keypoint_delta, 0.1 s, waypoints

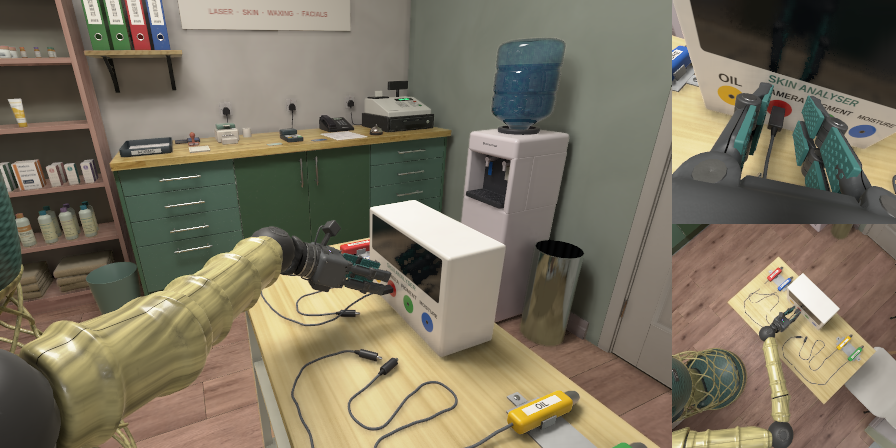R 66 390 677, 83 44 34, 38 0 -93, 35. Camera 483, -1 37 93, 100 3 0

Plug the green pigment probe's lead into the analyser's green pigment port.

R478484494517500476503500472
